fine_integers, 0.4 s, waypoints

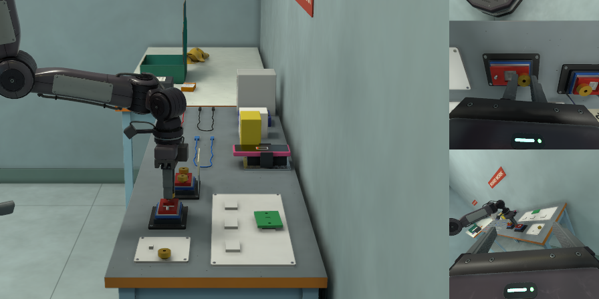R 306 -183 249, 51 86 -7, 76 -49 -44, 110. L 415 364 52, 0 0 -100, -19 98 0, 23. Base. Camera 963 -1161 651, -25 92 -29, 96 26 0
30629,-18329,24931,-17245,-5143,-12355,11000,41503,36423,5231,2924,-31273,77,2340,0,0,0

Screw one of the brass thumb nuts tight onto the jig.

30611,-18361,24929,-17241,-5133,-12354,11000,41505,36498,5280,-10795,-29561,-24,39,-12,10,0
